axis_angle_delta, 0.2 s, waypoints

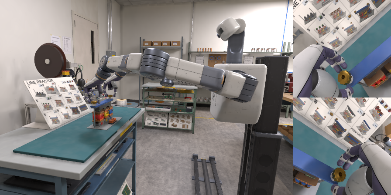R 747 -121 1026, -1 -1 -100, 100 -8 -1, 39, tips 15 19 124, 24 73 125, 6 73 125, -10 41 63, -21 39 57. L 749 91 1027, 0 0 -100, -99 16 0, 38, tips 15 -20 124, 24 -73 125, 6 -73 125, -10 -41 63, -21 -39 56. Base. Camera 276 977 1223, 20 -96 -18, -98 -21 2

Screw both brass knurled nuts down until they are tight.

right position: 0.1 0.1 0.1; rotation: 0.03 0.01 1.00 25.8; gripper: 3.8; thumb: 0.0 0.1 0.0; index: 0.0 0.0 0.0; middle: 0.0 0.0 0.0; ring: 0.0 0.0 0.1; little: 0.0 0.0 0.3
left position: 0.1 0.0 0.0; rotation: 0.00 0.00 1.00 25.8; thumb: 0.0 0.1 0.0; index: 0.0 -0.1 0.0; middle: 0.0 -0.1 0.0; ring: 0.0 0.0 0.1; little: 0.0 0.0 0.2
base: 0.0 0.0 0.0
